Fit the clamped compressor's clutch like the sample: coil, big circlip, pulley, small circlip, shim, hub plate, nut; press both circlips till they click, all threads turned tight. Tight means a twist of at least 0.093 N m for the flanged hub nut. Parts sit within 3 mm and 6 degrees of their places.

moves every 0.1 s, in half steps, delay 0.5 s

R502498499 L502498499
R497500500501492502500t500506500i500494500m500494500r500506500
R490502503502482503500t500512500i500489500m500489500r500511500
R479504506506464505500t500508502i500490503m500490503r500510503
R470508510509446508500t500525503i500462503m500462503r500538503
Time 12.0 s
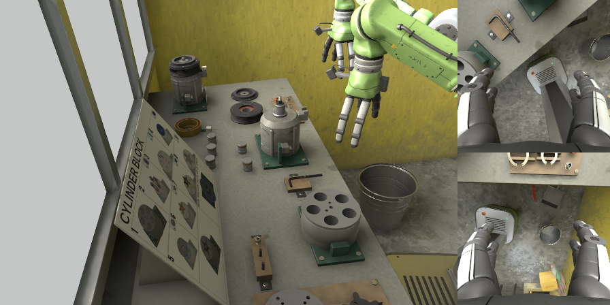C535 R580616533497600500487500599126t518426647i518574647m482574647r482426647e638578488 L568616437500600503558498581126t518574647i518426647m482426647r482574647e626576390

R461510512513432510500t500499499i500499499m500499499r500501499
R455512514516424511500t500495498i500506497m500506497r500494497
R454510515520420510500t500492498i500509497m500509497r500491497
R452510517522420509500t500519501i500471498m500471498r500529498e489506506
R452512517523422507500t500501499i500503499m500503499r500497499e490504503
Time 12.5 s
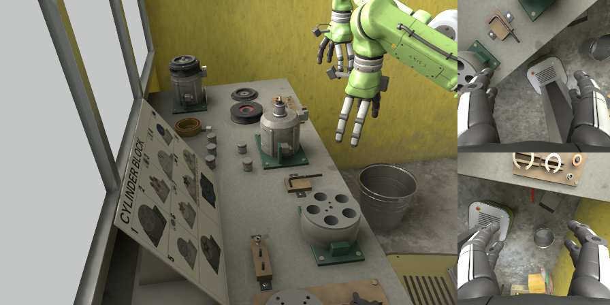C535 R576617534495600502468496595110t518437648i518563649m482563649r482437648e637579488 L568615437500600503558498581126t518574647i518426647m482426647r482574647e626576390

R454512515525422506500e491504502
R454512515526422505500t500489498
R454510515530422502500
R454512515531424501500
R454512515534424502500
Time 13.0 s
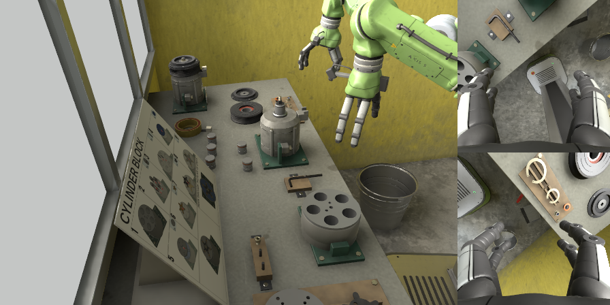C535 R563620539483598510416480551079t518448649i518543648m482543648r482457648e634582490 L568615437500600503558498581126t518574647i518426647m482426647r482574647e626576390

R452512517536424500500
R454512515536426498500
R457512516536430498500
R460510513536438498500
R470508510530450497500
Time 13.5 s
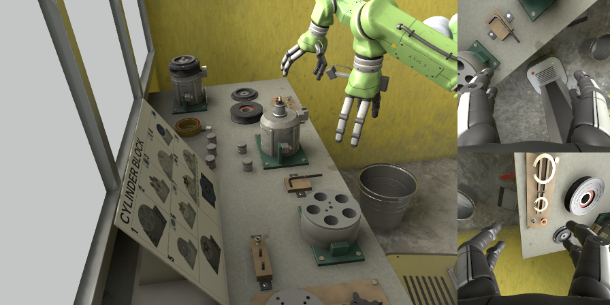C535 R550623544471594518406475478107t518438647i518561647m482561647r482439647e631584491 L568615437500600503558498581126t518574647i518426647m482426647r482574647e626576390

R479504506522466499500
R490502503512480499500 L503500498
hold
R502498499
hold
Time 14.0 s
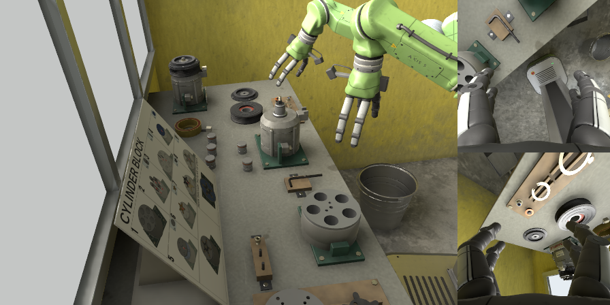C535 R538627548460588525438494422107t518438647i518561647m482561647r482439647e628586492 L568615437500600503558498581126t518574647i518426647m482426647r482574647e626576390

hold
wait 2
R503496498
hold
R503498498
hold
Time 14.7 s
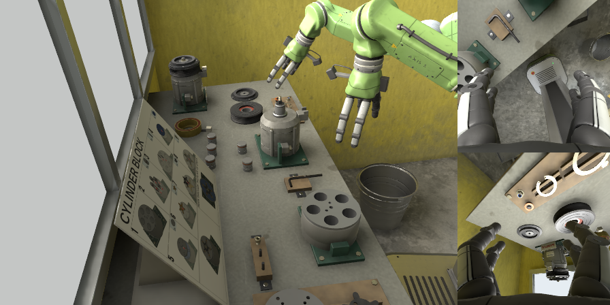C535 R535627549457587526448500414107t518438647i518561647m482561647r482439647e627586493 L568616437500600503558498581126t518574647i518426647m482426647r482574647e627576390

hold
B501499501
B506495510
B516489526
B527482543
B536476556
B542472566
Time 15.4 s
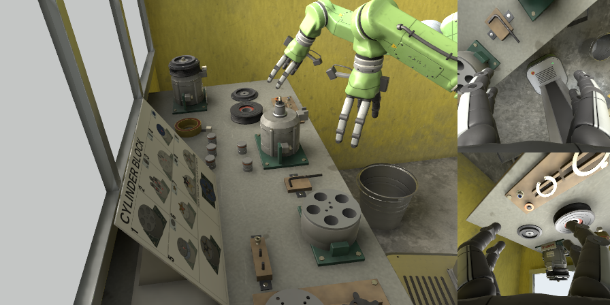C535 R536627549457587526448500415107t518438647i518561647m482561647r482439647e627586493 L568616437500600503558498581126t518574647i518426647m482426647r482574647e627576390

B545471571
B545471570
B541474564
B534478554
B525484540
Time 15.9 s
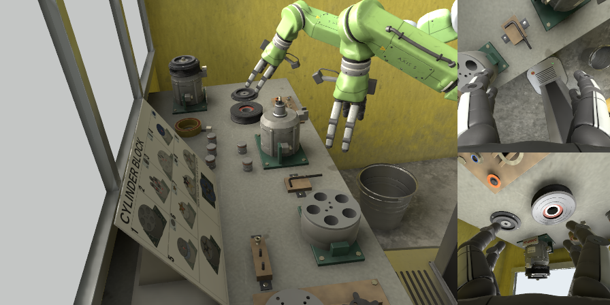C535 R510627539454586520460500408107t518438647i518561647m482561647r482439647e611586496 L557615433499600503547498588126t518574647i518426647m482426647r482574647e622576394

B514490523
R508492500501500502500
hold
hold
hold
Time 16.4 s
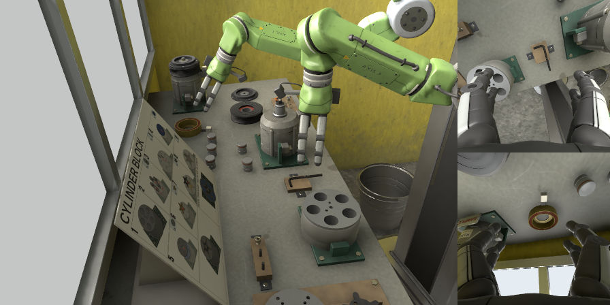C535 R466628516451587509482500402107t518438647i518561647m482561647r482439647e575586496 L536616423499600503526498597126t518574647i518426647m482426647r482574647e610576400

hold
hold
hold
R504498499
hold
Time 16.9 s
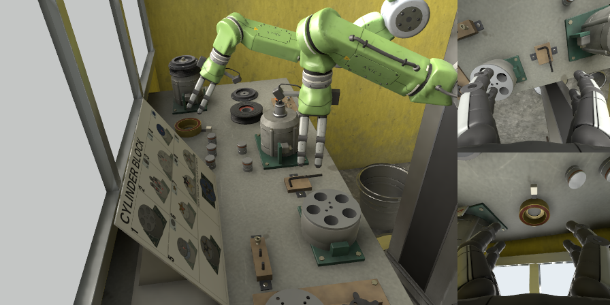C535 R464626513450586508484500401107t518438647i518561647m482561647r482439647e569586495 L537615422498600503523498597126t518574647i518426647m482426647r482574647e608576400

hold
hold
hold
hold
hold
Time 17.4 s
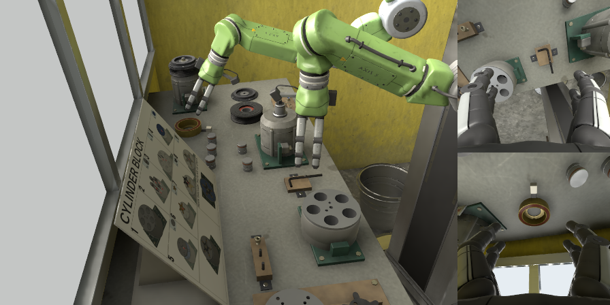C535 R463627513451587508484500401107t518438647i518561647m482561647r482439647e569586495 L535616422499600503523498597126t518574647i518426647m482426647r482574647e607576401

R490512501499500496500 L496496485499496502500
R478526502497500490500 L487490468498492507500
R459546503497500482500 L473486447496486509500
R449556503496500478500 L462484429493480514500
R454550504497500482500 L453480411492474517500
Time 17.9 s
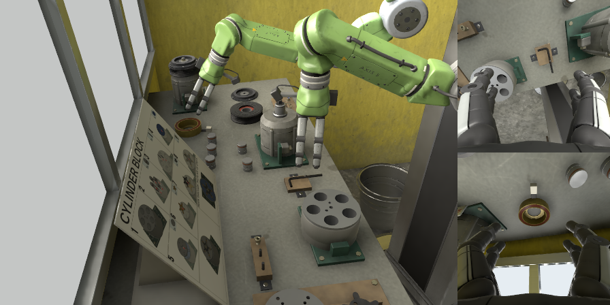C535 R463627513451587508484500401107t518438647i518561647m482561647r482439647e569586495 L535616422499600503523498597126t518574647i518426647m482426647r482574647e607576401

R469534502499500488500 L451478402493472519500
R488514501 L455478396493472521500
R499500498499498498500 L461480393494474522500
R506496498 L466482389494472524500
R504496499500500500500 L469488386494472524500
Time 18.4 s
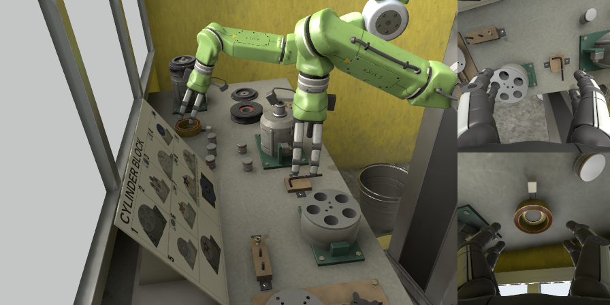C535 R454638513462593506484500401107t518438647i518561647m482561647r482439647e556583497 L529613409490600499511503599126t518574647i518426647m482426647r482574647e606577399

L471494386496472524500
L473496385496472524500
R502500499 L477498384499472525500
L481500385499474525500
L486500396499476525500
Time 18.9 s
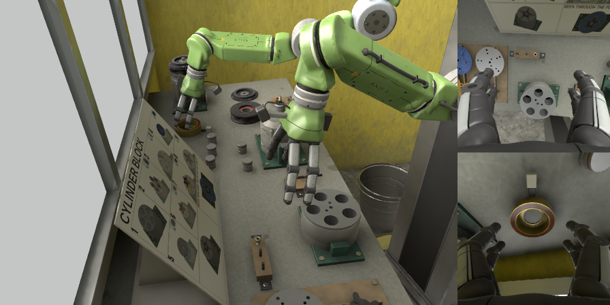C535 R451641514467594505485500401107t518438647i518561647m482561647r482439647e549580499 L516608381474596489485507599126t518574647i518426647m482426647r482574647e603580395

L488500410499480521500
L490498434500486516500
L495500458499490511500
L499500480
hold
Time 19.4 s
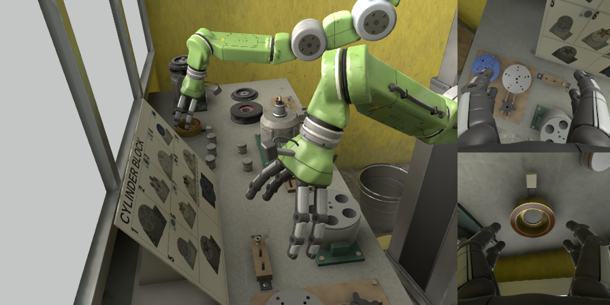C535 R451641514467594505485500401107t518438647i518561647m482561647r482439647e549580499 L509607351458589480461502592126t518574647i518426647m482426647r482574647e601585388

L502498499501500502500
hold
hold
hold
hold
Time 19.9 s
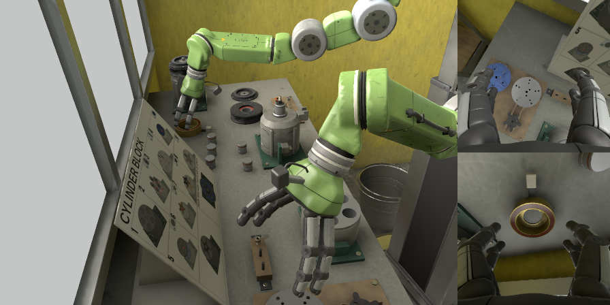C535 R451641514467594505485500401107t518438647i518561647m482561647r482439647e549580499 L507607338452584476452498588126t518574647i518426647m482426647r482574647e600588385

hold
R500498500 L504498501
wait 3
R502498499
hold
hold
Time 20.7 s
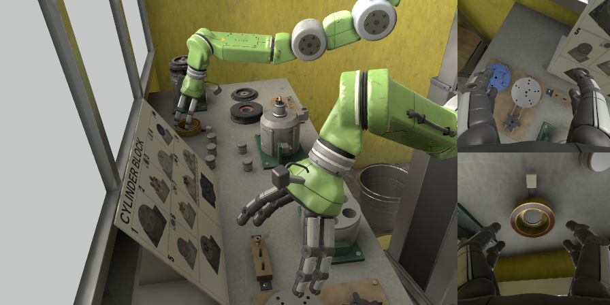C535 R451641514467594505485500401107t518438647i518561647m482561647r482439647e548580499 L507607338451584476452497588126t518574647i518426647m482426647r482574647e600588385

R502514499
R504530501
R504538501
R502534499501502502500
R502530499
R504526499
R504516499
hold
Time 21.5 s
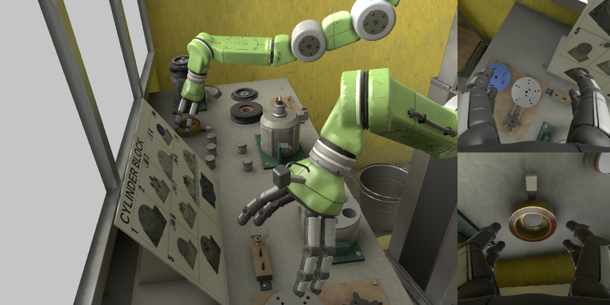C535 R451646514467594505485500401107t518438647i518561647m482561647r482439647e548581499 L507607338451584476452497588126t518574647i518426647m482426647r482574647e600588385

hold
hold
Rt500507500i500495500m500495500r500505500
Rt500513500i500489500m500490500r500510500
Rt500512500i500488500m500489500r500511500
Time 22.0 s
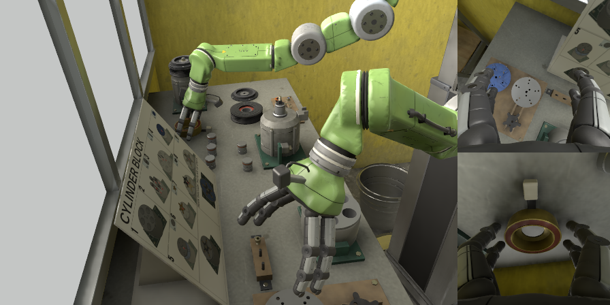C535 R451652514466594505484500401107t518438647i518561647m482561647r482439647e548583499 L507607338451584476452497588126t518574647i518426647m482426647r482574647e600588385

Ri500488500m500489500r500511500
Rt500504500i500487500m500489500r500511500
Rt500504500i500488500m500490500r500510500
Rt500505500i500494500m500501500r500499500
Rt500498501i500494501m500495500r500506500
Rt500506501i500483500m500483499r500518499
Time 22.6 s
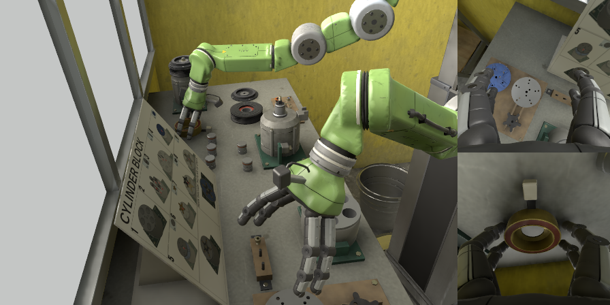C535 R451652514466594505484500401088t518449647i518553646m482552647r482448647e548583499 L507607338451584476452497588126t518574647i518426647m482426647r482574647e600588385

Rt500514499i500472497m500471496r500529496
R502502501t500517499i500471496m500471496r500531496
Rr500531495
Rt500516499
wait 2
R502496501
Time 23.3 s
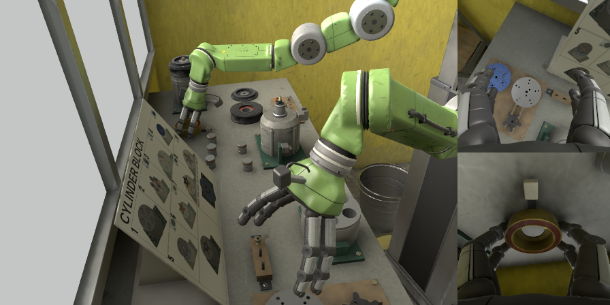C535 R451652514466594505484499401077t519452647i518546646m482546647r482453647e548583498 L507607338451584476452497588126t518574647i518426647m482426647r482574647e600588385

R504486501
R512470497
R520456490
R527448470500496500500
R530444448500492500500
R533440429500490500500
R535436414499490498500
R537432407499488498500e528484472 Le498502499
R539430407499488498500e528480472 Le498504499
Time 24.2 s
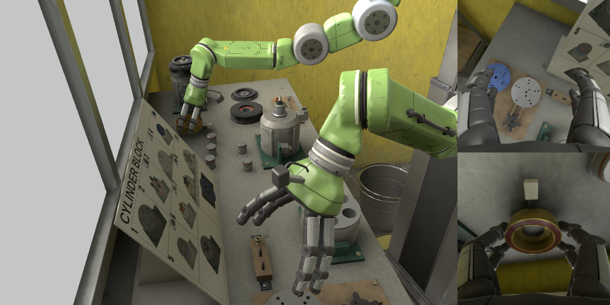C535 R453647513466594505484500401077t519452647i518546646m482546647r482453647e551583498 L507607338451584476452497588126t518574647i518426647m482426647r482574647e600588385

R541430406500488500500
R541432406500488500500
R539432407499488498500
R538432409499488498500
R535438416499488498500
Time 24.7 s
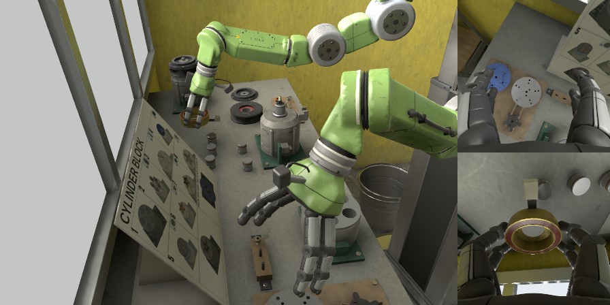C535 R461631494466594503492500400077t519452647i518546646m482546647r482453647e560582492 L507607338451584476452497588126t518574647i518426647m482426647r482574647e600588385

R532446427498490499500
R523458446498494501500
R515472465500496500500
R510486483
hold
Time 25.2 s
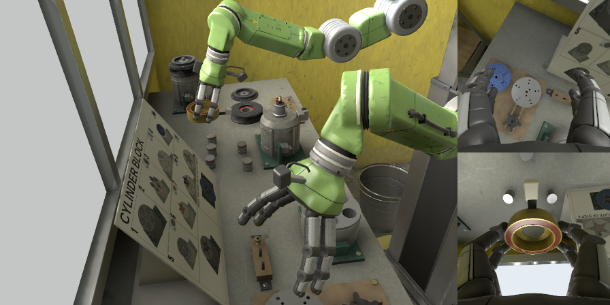C535 R472614470466594500503501400077t519452647i518546646m482546647r482453647e565578485 L507607338451584476452497588126t518574647i518426647m482426647r482574647e600588384

hold
hold
hold
hold
B492497500
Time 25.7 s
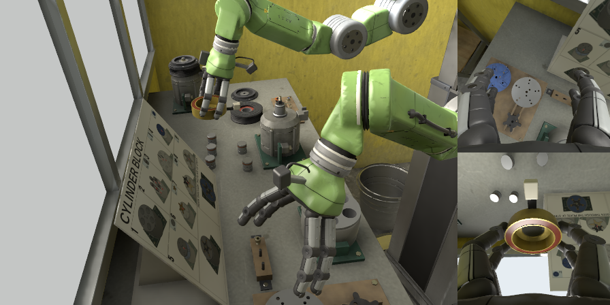C535 R477604458466594498508501400077t519452647i518546646m482546647r482453647e566574481 L507607338451584476452497588126t518574647i518426647m482426647r482574647e600588384

B479492500
B465487500
B454483500
B446480499
B442479499
B445480499
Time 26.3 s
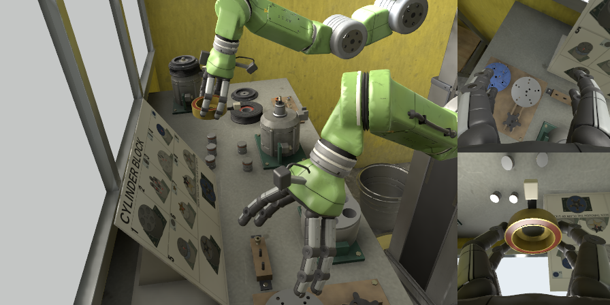C535 R477605458466594498508501400077t519452647i518546646m482546647r482453647e567574482 L508608339451584476452497588126t518574647i518426647m482426647r482574647e601588385

B453483500
B465487500
B478492500
hold
hold
